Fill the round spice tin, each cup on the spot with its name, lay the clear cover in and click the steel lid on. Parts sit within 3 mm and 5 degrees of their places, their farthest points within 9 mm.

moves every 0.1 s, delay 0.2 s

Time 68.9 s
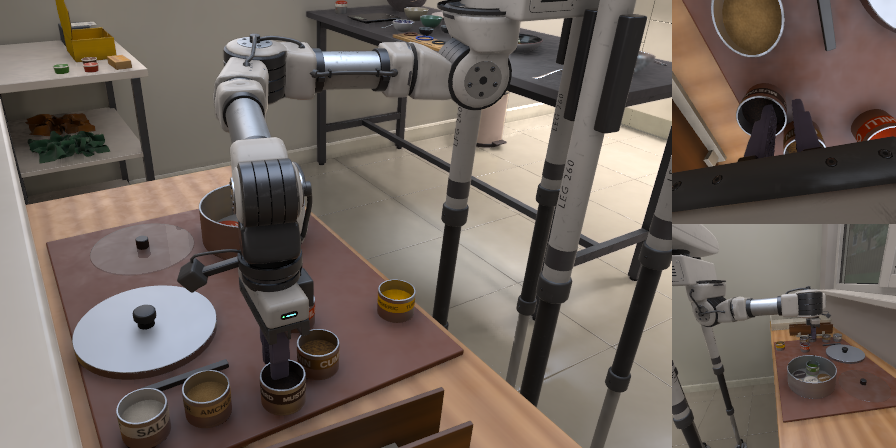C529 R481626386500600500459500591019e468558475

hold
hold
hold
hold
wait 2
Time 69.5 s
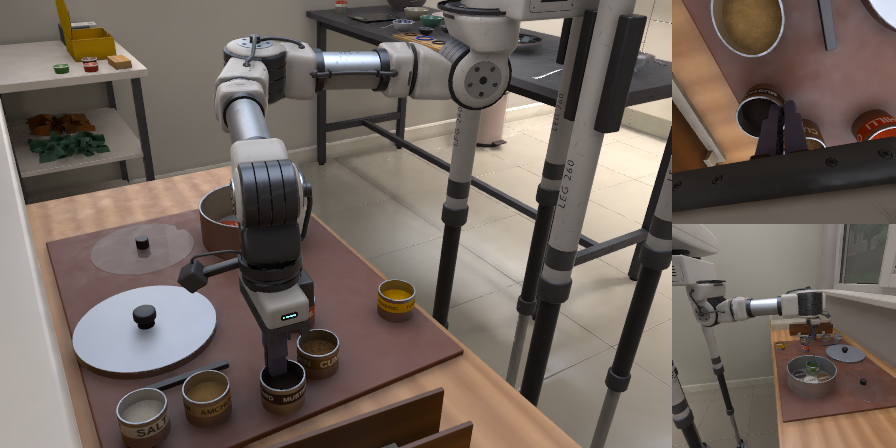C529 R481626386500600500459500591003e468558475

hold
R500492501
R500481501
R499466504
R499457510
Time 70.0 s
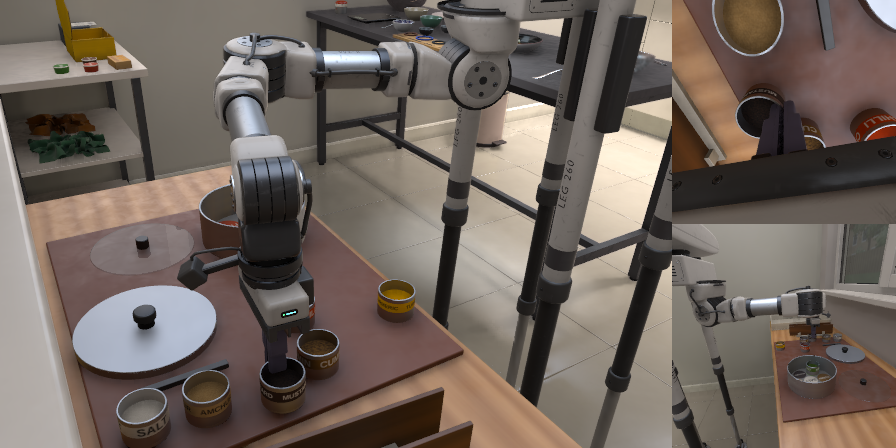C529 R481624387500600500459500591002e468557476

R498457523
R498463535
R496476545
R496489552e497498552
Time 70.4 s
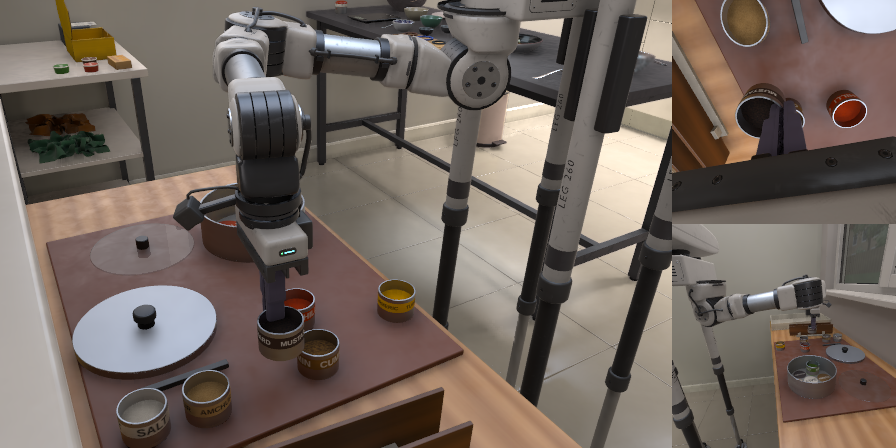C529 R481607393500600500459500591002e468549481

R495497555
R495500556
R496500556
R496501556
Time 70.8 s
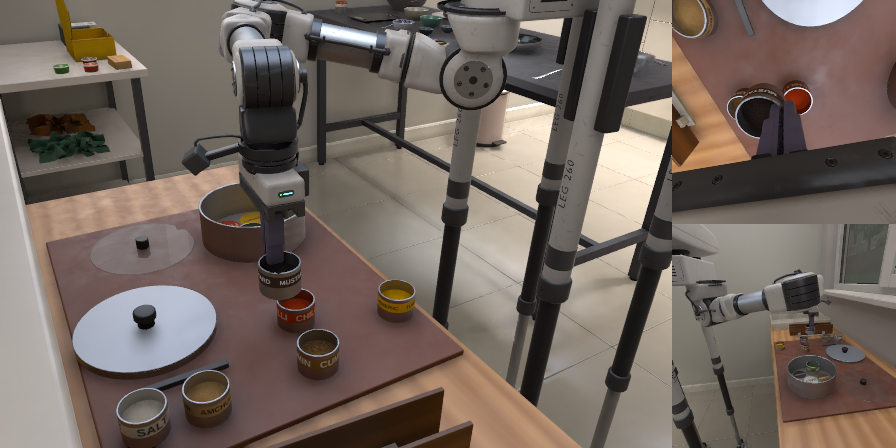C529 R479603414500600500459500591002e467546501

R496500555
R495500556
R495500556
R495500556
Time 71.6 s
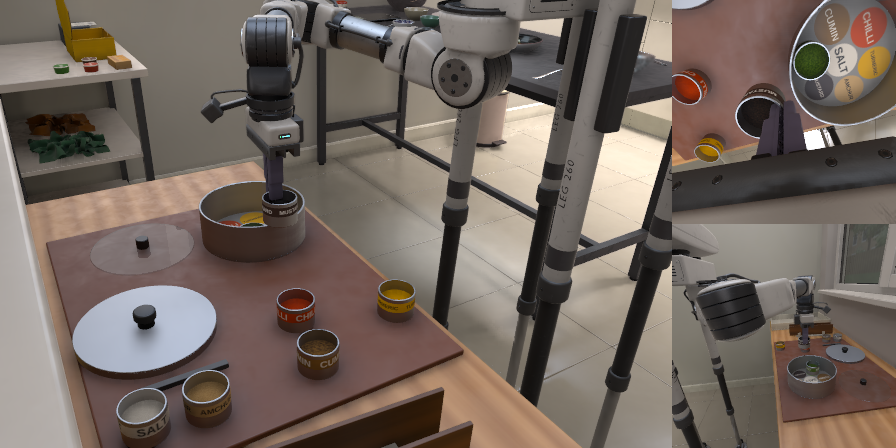C529 R476603460500600500459500591002e483549548

R497508537
R498511522
R499508509
hold
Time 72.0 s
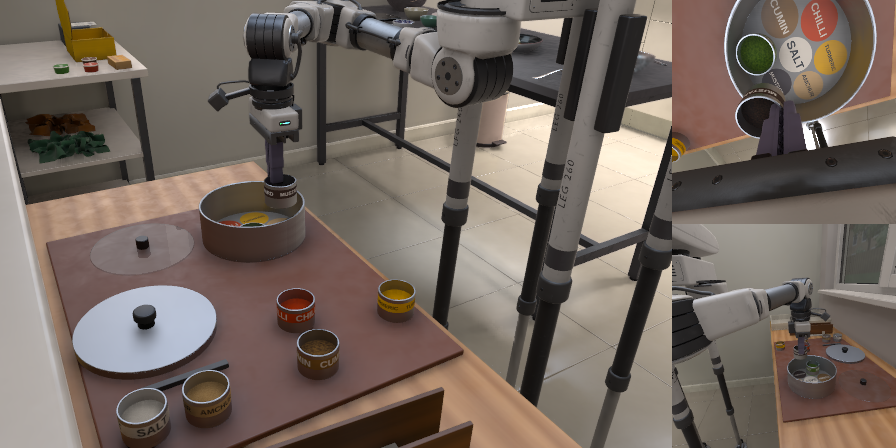C529 R475605478500600500459501591002e498553565

hold
R500507501
R501516501
R501525501
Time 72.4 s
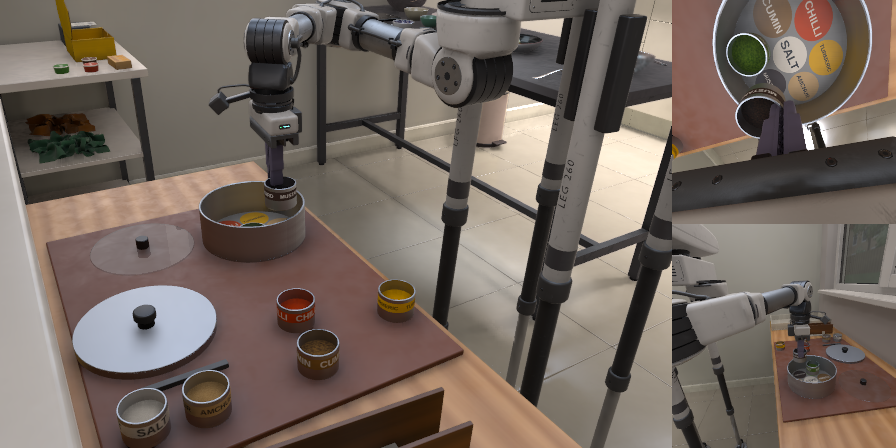C529 R475607480500600500459500591002e500555566

R500529500
R500529500
R500526500
R500519500
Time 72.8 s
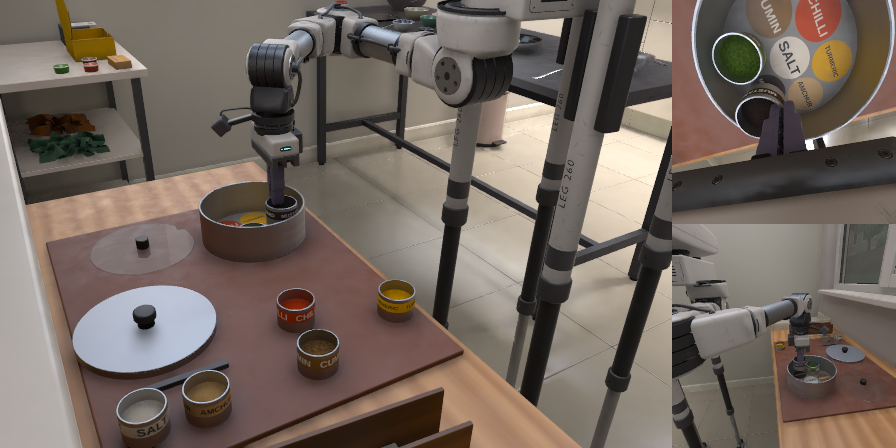C529 R475617480501600500459500591002e500559567

R500512500
R500506500
R500502500
hold
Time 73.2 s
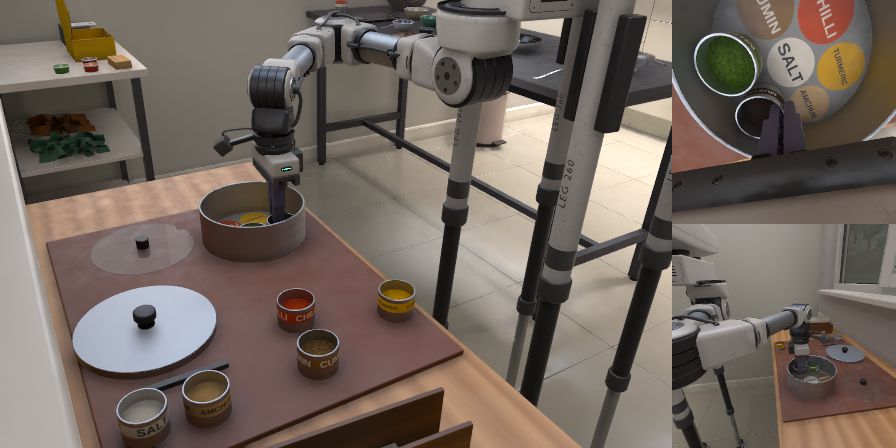C529 R475625480500600500459500591002e500563567

hold
R500500500
hold
hold
hold
R500500500500500500517
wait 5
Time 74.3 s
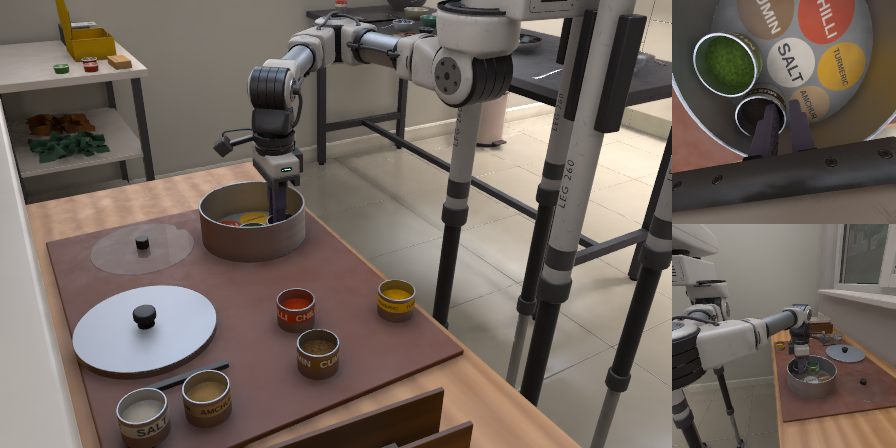C529 R475625480500600500459500591020e500563567

R500497500
R500489500
R501479495
R504470484
R507470470
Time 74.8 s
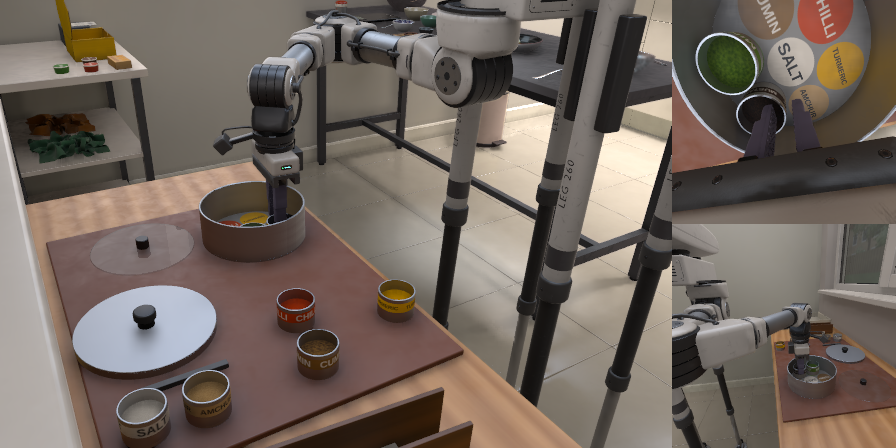C529 R475623480500600500459500591019e500562567

R510479455
R511490446
R512497443
R513500443
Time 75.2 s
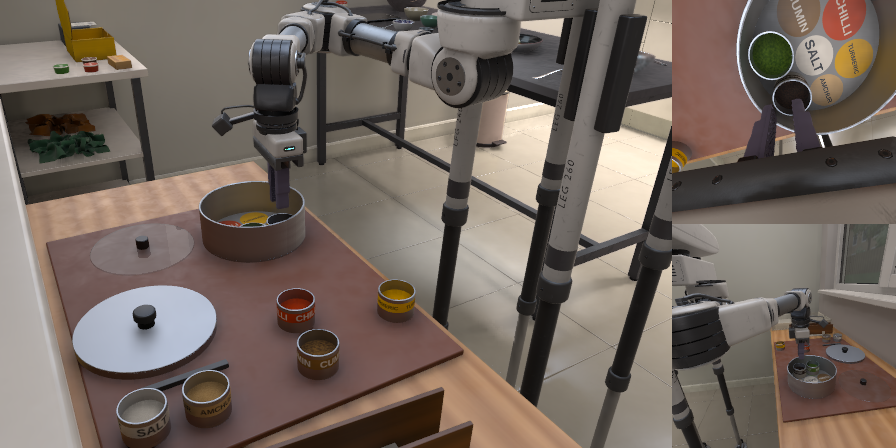C529 R477612469500600500459500591019e491556558

R513501443
R513500442
R513500442e478499438
R513500443e483500438
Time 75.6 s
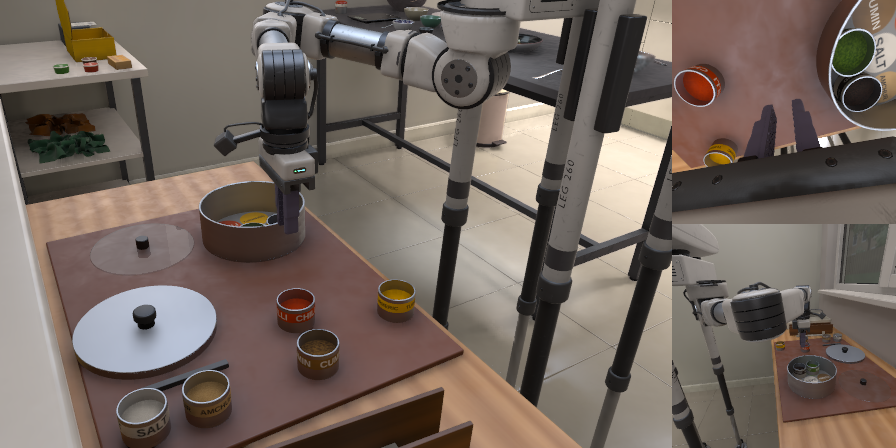C529 R482611445500600501459500591019e475553535

R513500443e488500438
R512502444499499501500e492502441
R512507446
R510512453
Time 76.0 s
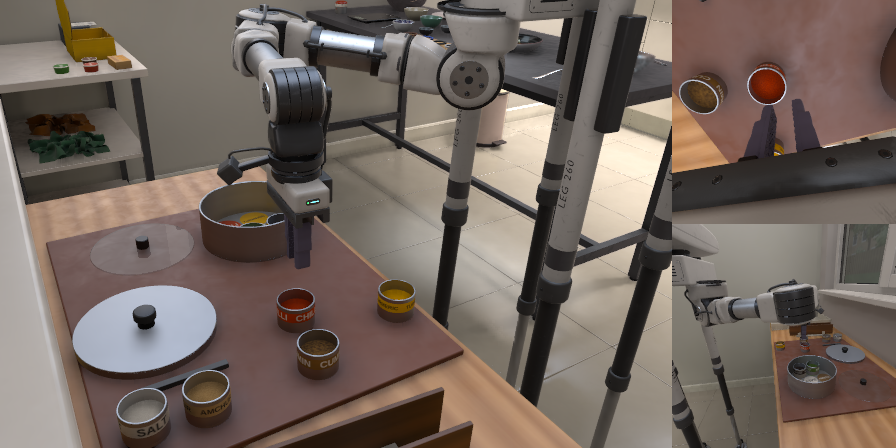C529 R488611421501600501459500591019e467552509

R507516469
R503515485
R500509495
hold
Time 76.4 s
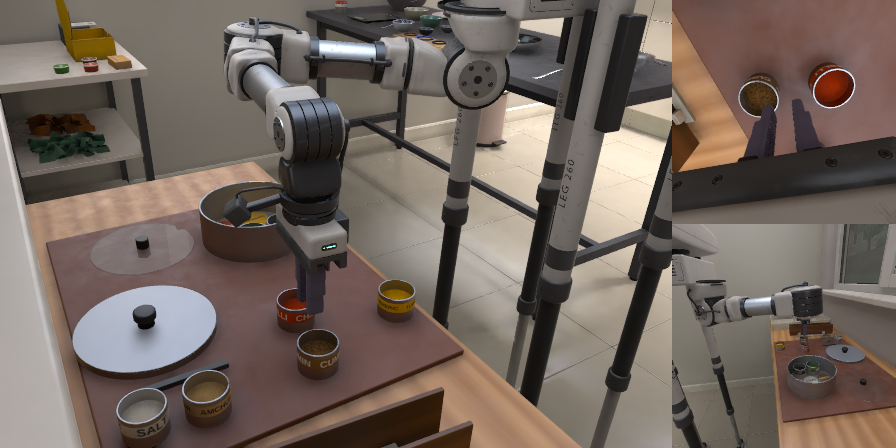C529 R492616402500600501458499591019e466555489

hold
hold
R500505500
R500511500
R499515500
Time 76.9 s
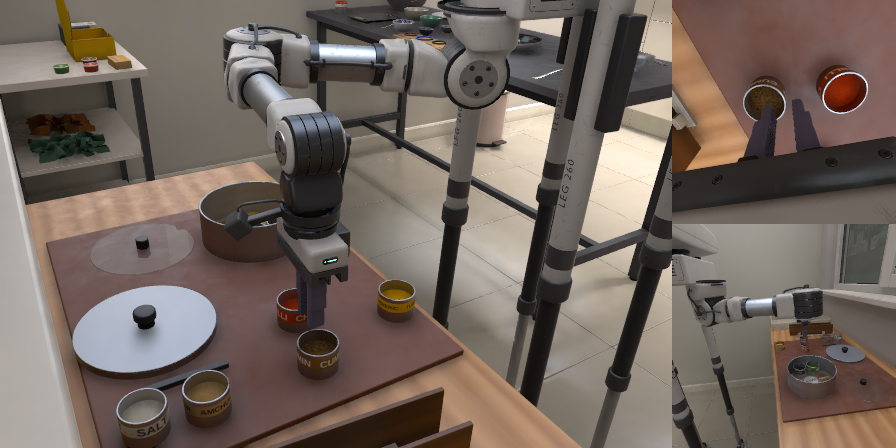C529 R492618401500600500459500591019e466556488

R499515500
R500512500
R500509500
hold
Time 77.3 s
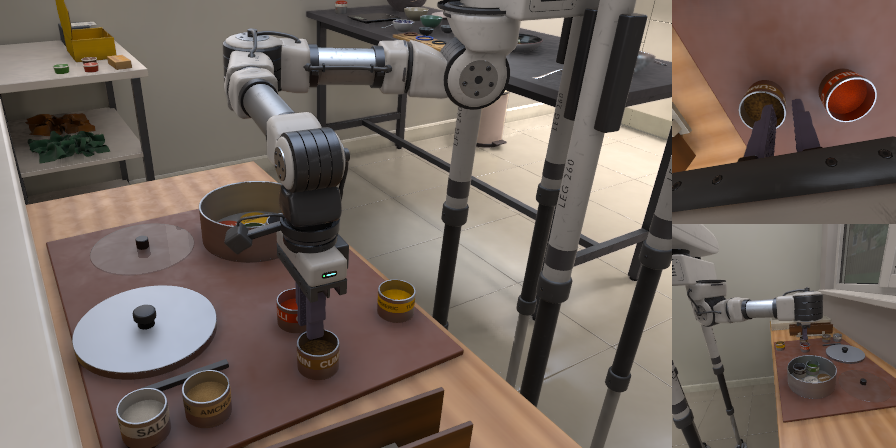C529 R492623401500600500459500591019e466558488

hold
hold
R500500500500501500480
hold
hold
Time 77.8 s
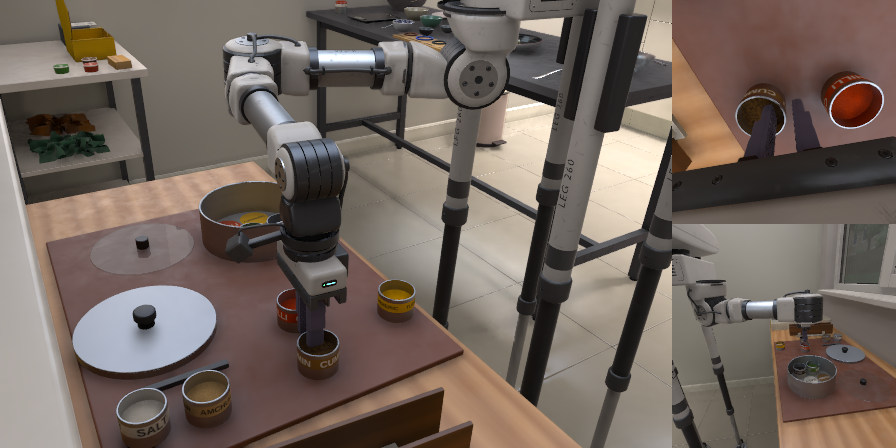C529 R492625401500600500458500591019e466559488

hold
hold
hold
hold
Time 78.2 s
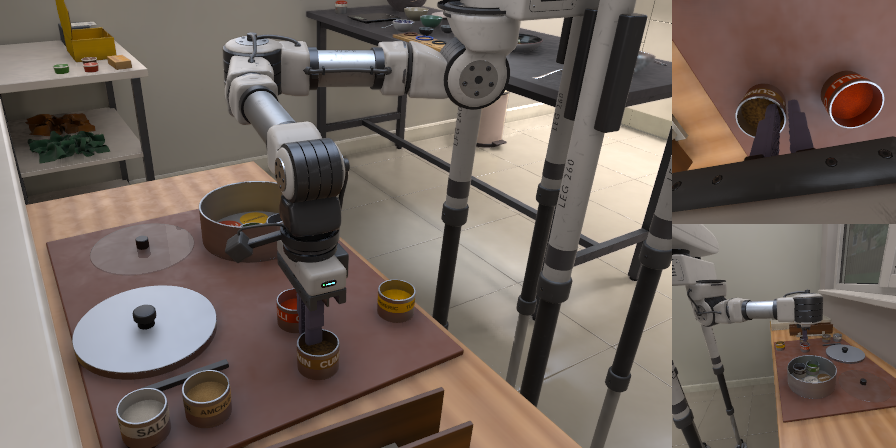C529 R492626401500600500459500591004e466559488

hold
R500491500
R500480501
R498465505
R495455510
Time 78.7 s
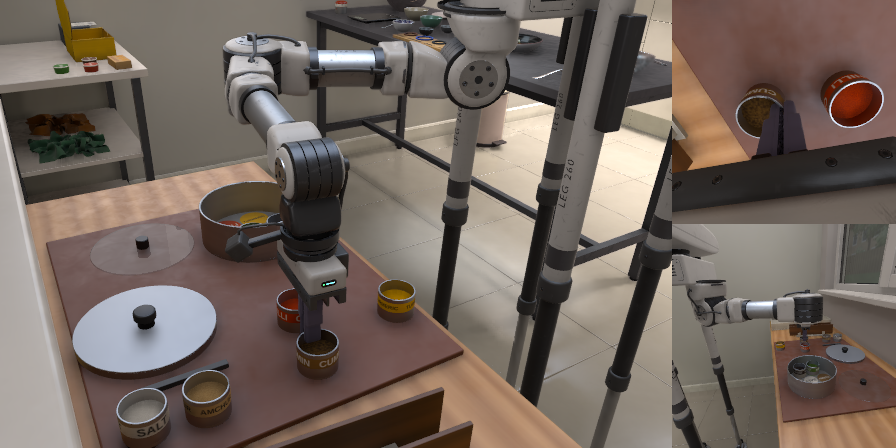C529 R492625401500600500459500591002e466559488

R488456522
R482464534500501499500
R476478544
R473490548500502500500
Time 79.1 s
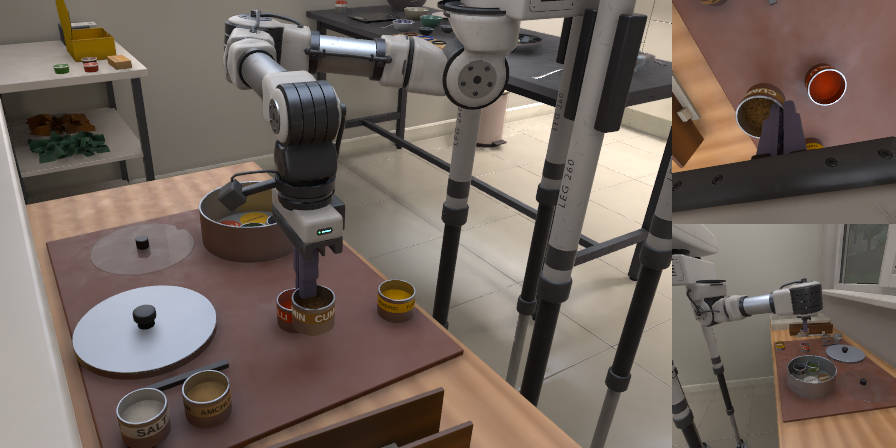C529 R489608406499600500459500591002e467551493

R472498550
R472500551501501500500
R472500551501501500500
R472500551500502500500e517508549
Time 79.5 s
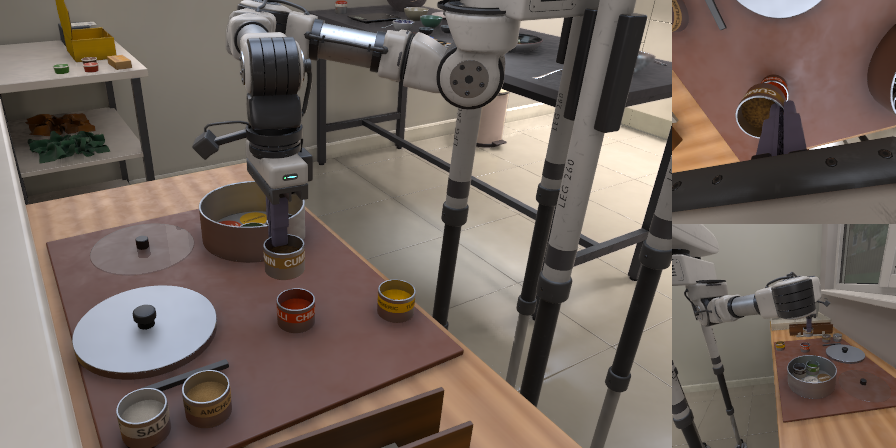C529 R479602425500600499461501592002e469549515

R472500551500502500500
R472500551
R472500550501501500500
R473501550501502500500
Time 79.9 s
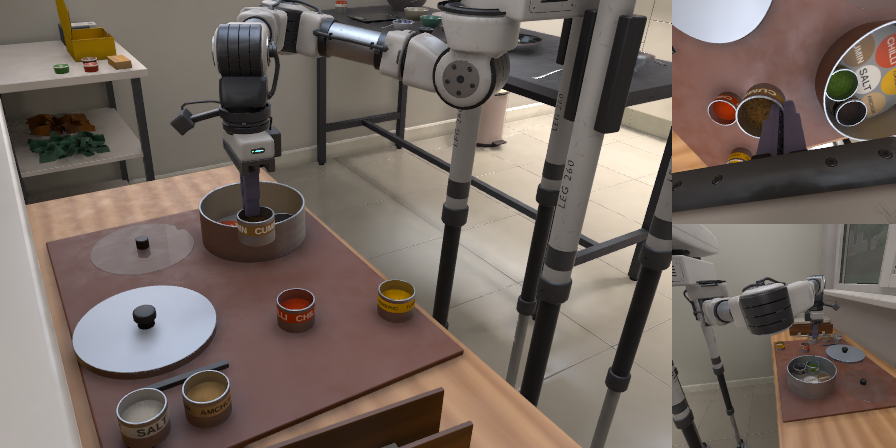C529 R467602446500600499463501593002e476552536

R473502550
R475505547500501500500
R481508534
R488511521
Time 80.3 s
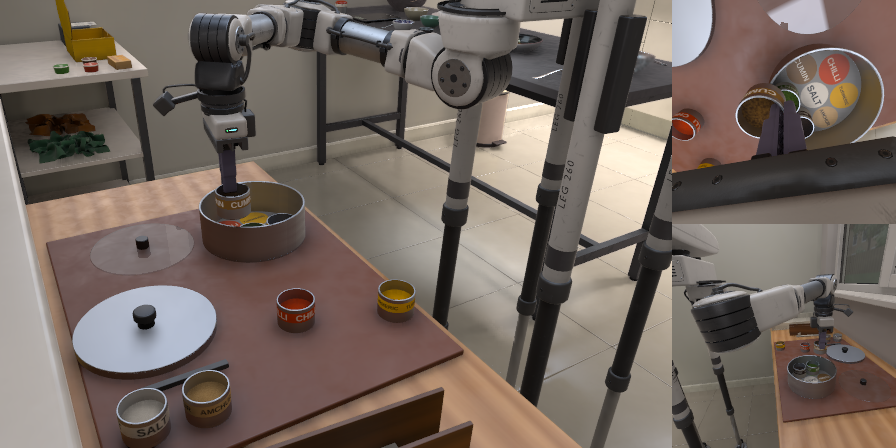C529 R456603467500600500465500594002e486554552

R495508509
hold
hold
hold
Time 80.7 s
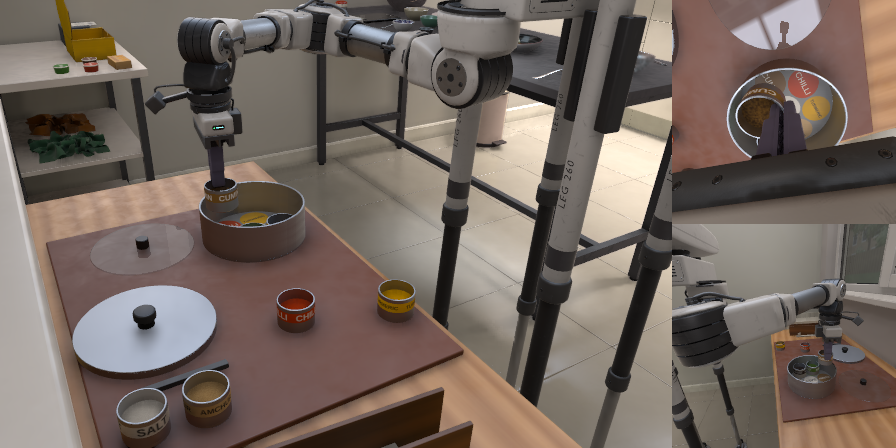C529 R450607478500600500465500594002e491556558

hold
R500507500
R500516500
R500525500
R499529500
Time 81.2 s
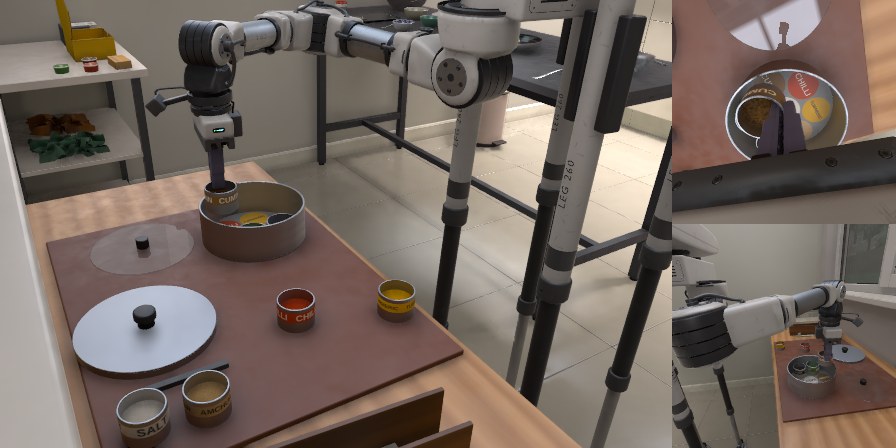C529 R450608478500600500465500594002e491557558

R500529500
R500525500
R500519500
R500512500
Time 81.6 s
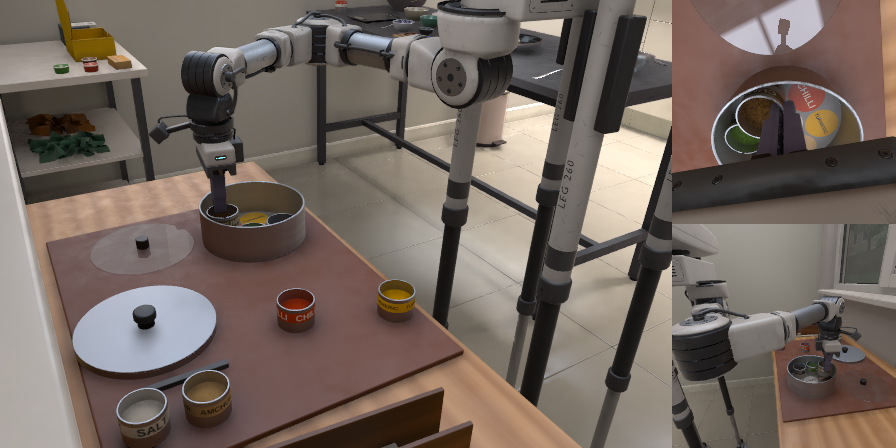C529 R450620477500600500465500594002e491562558

R500506500
hold
hold
R500500500500500500517
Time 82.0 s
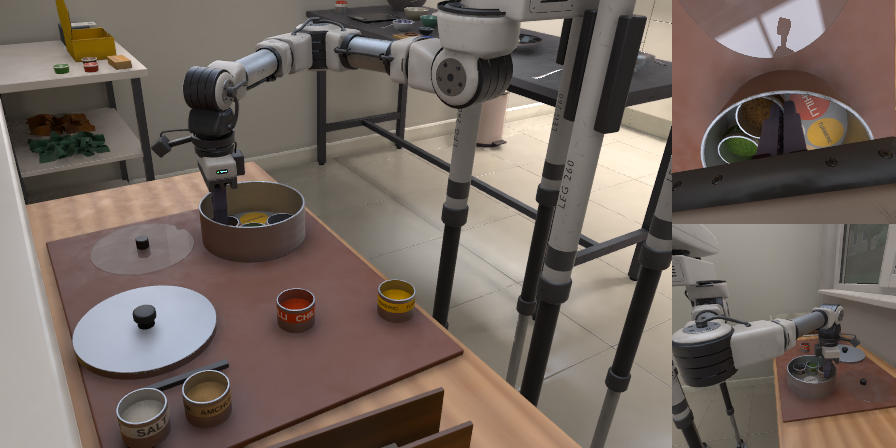C529 R450625477500600500465500594002e491565559

hold
hold
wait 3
R500499500
R500492500
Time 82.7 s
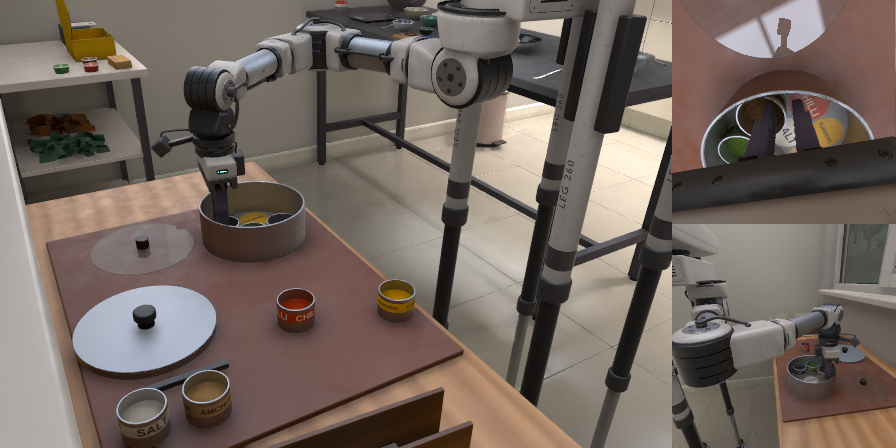C529 R450625477500600500465500594019e491565559

R500483498
R502473490
R503469479e487487485
R505476464e479491475
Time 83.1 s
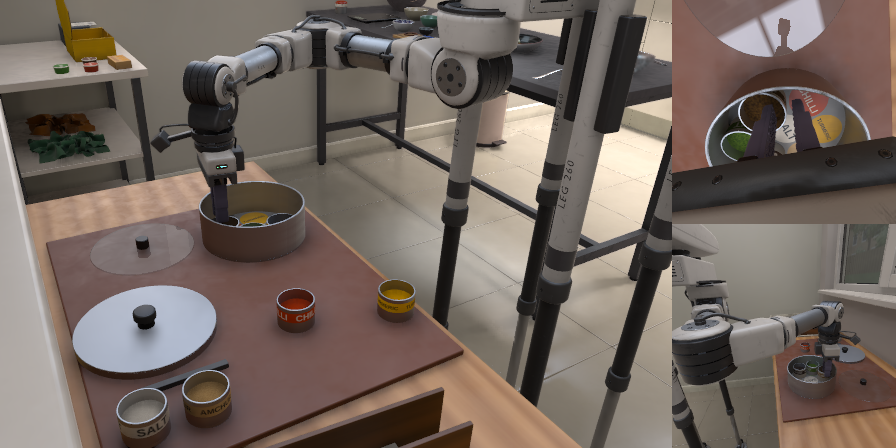C529 R450621477500600500465500594019e491563558

R506487452
R507495446
R508499445
R508500446
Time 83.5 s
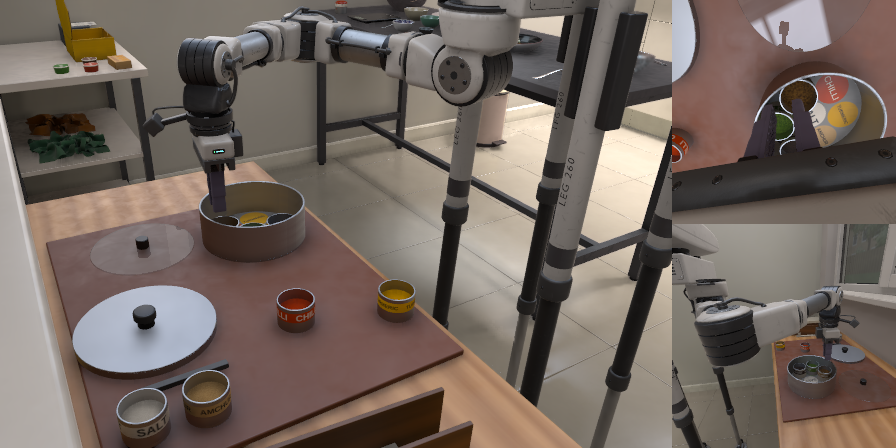C529 R452611464500600500465500594019e483559549

R508500446
R507500446
R507500446
R508500446
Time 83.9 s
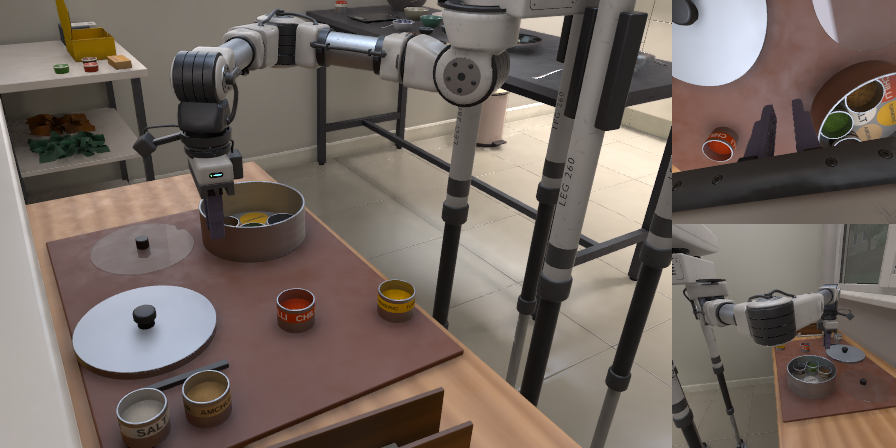C529 R455611441500600500465500594019e472557530

R508500446
R508500445
R507500446e497503446
R508500446
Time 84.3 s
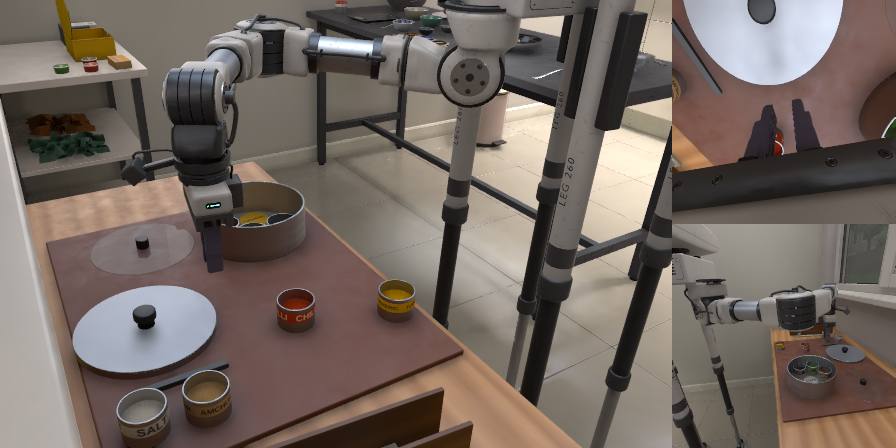C529 R458611419500600500465500594019e467556509

R508500446
R508499446
R507501447
R507506449
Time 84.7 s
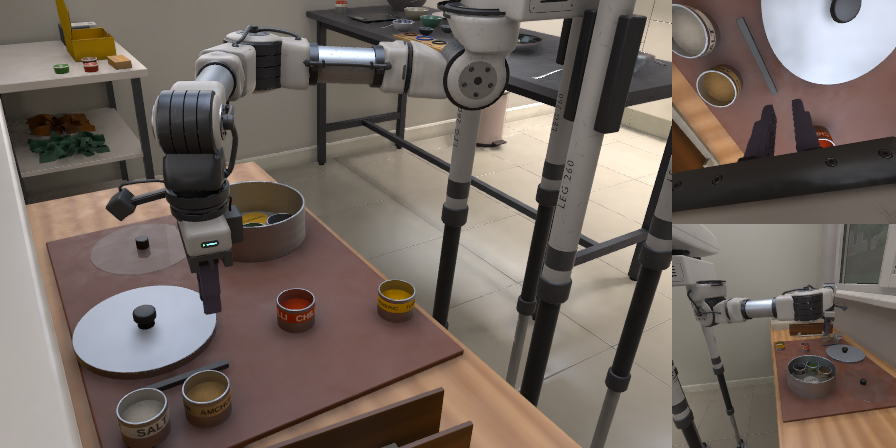C529 R461611396500600500465500594019e467557486

R506511453
R504515467
R502516483
R500511494
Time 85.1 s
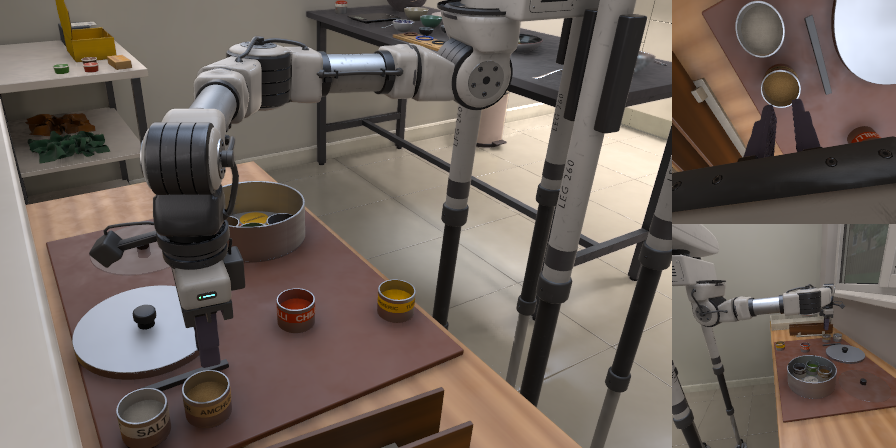C529 R464613375500600501465499594019e472557465

hold
hold
hold
R500506501
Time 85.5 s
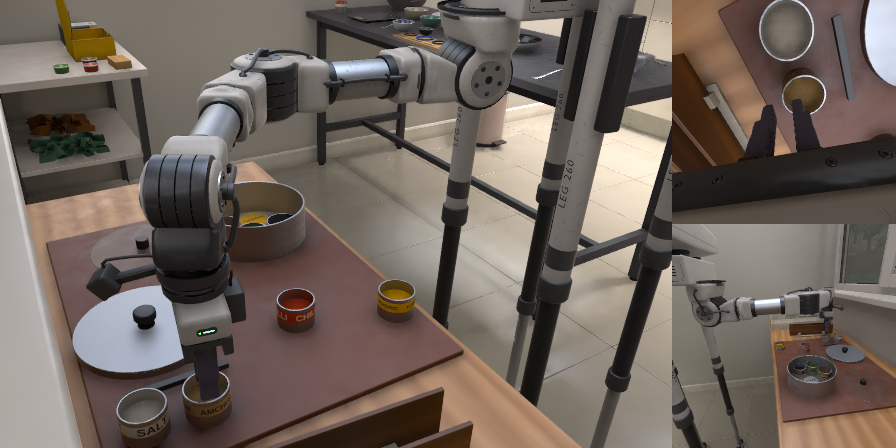C529 R465618370500600500465500594019e473560460

R500512500
R499515500
R499515500
R500513500
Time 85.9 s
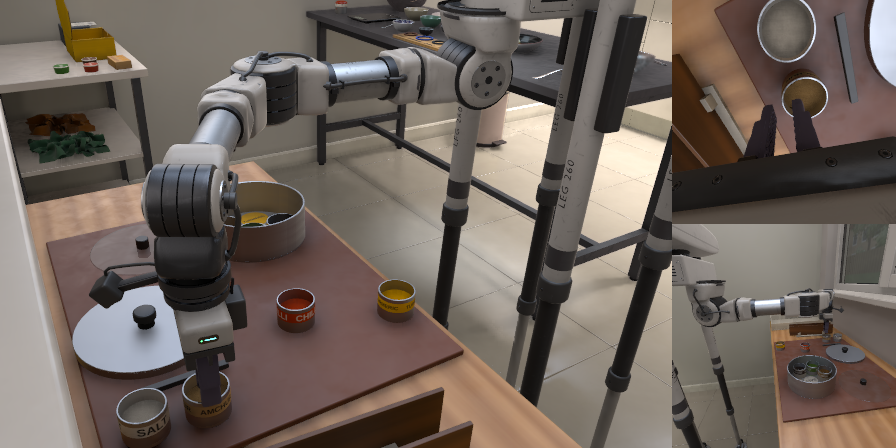C529 R465621370500600500465500594019e473561460

R500510500
R500505500
hold
hold
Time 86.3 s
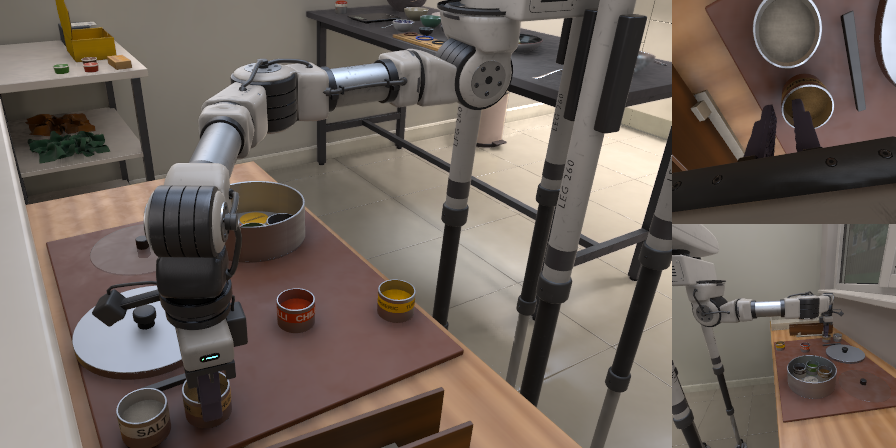C529 R464626370500600500465500594019e473563460

R500500500500500500480
hold
hold
hold
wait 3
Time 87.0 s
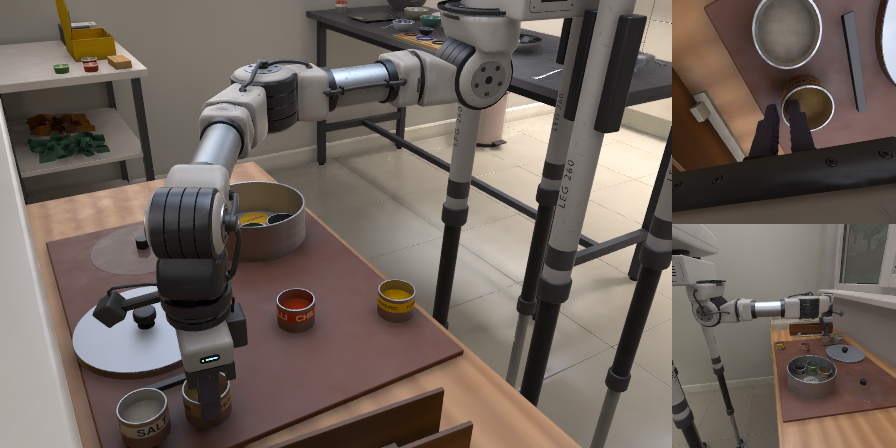C529 R464626370500600500465500594006e473564460

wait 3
R500491500
R500481501
R501467504500502500500
R501459510500504500500
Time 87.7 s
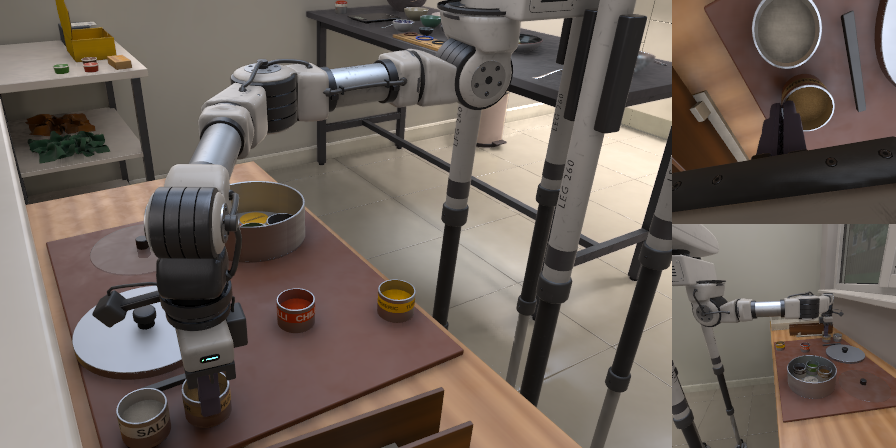C529 R464625370500600500465500594002e473563460

R501457522500509500500
R501463534500513500500
R502476545500516500500
R502488551501517499500
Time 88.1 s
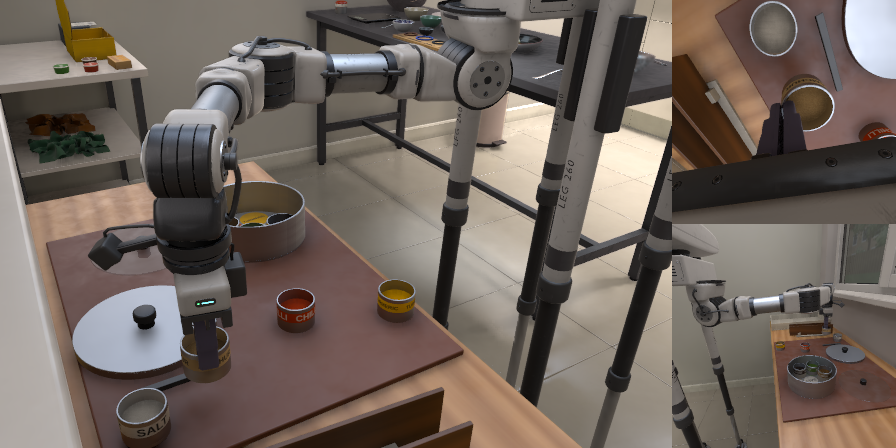C529 R465610375499600500471500596002e472555465

R502497554501517499500e490502552
R502499555500517499500e493503554
R503500555500517500500
R503501556501517500500
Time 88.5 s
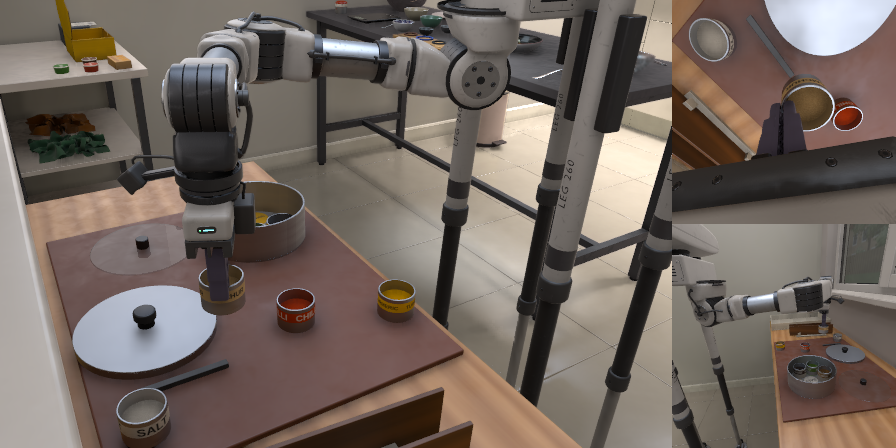C529 R466603394500600500494500600002e467552485

R503501555501517500500
R502501555500517499500
R503500555500517499500
R503500556500517499500
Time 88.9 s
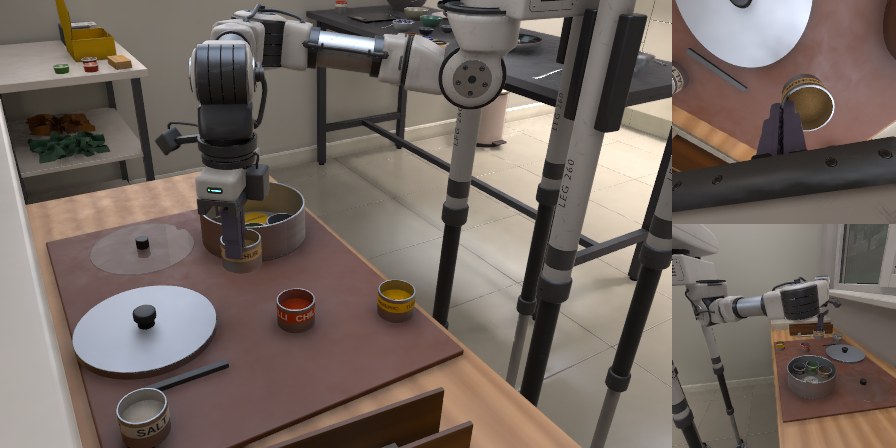C529 R467603417499600500519500598002e467552508

R503500555501517500500
R502501555501517500500
R502501555500517499500
R503500555500517499500
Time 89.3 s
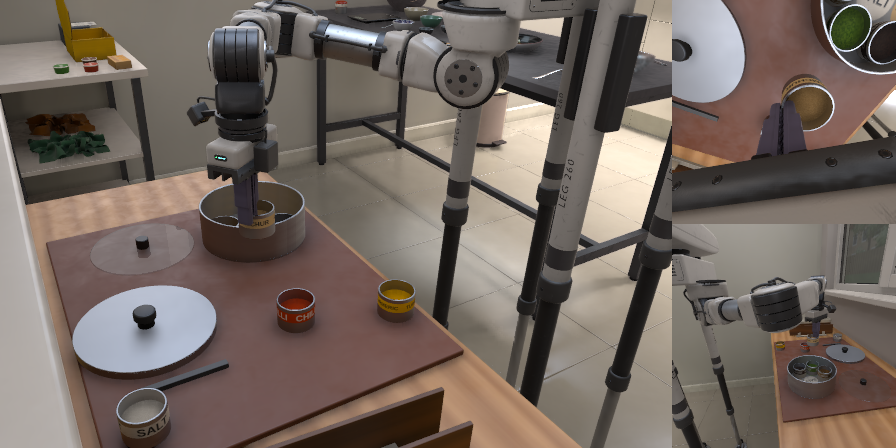C529 R468603440499600500542501591002e473551530

R503500555500517500500
R503501554501516500500e536507547
R502503553501513499500e538507543
R502505549501510499500e537509537
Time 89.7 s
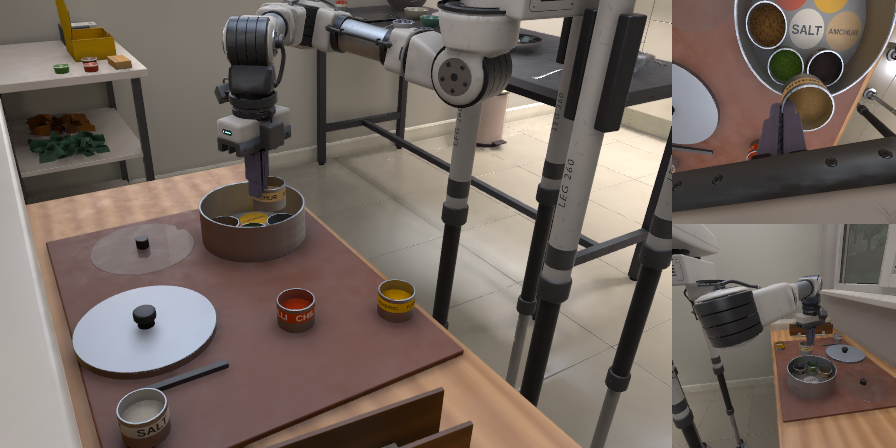C529 R470603463500600499563501578002e486552552

R502508536501506500500e529508527
R501510521e518507516
R500508509
R500503503500500500500
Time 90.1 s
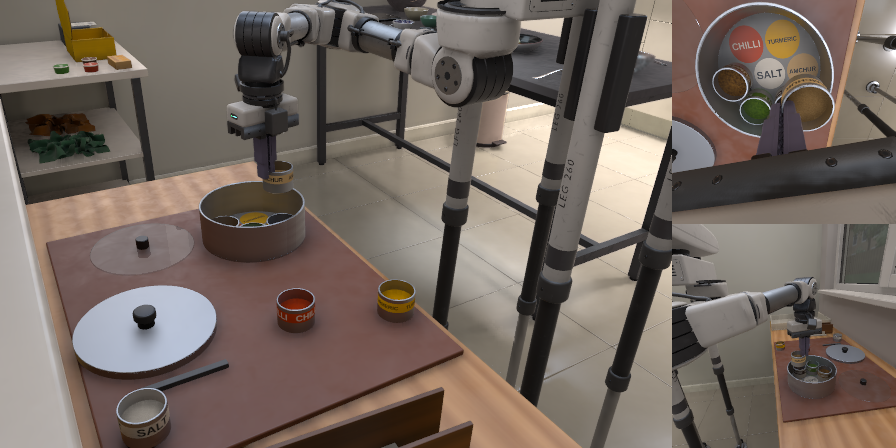C529 R471605482500600500574500567002e501556567

hold
hold
R500507500
R500516500
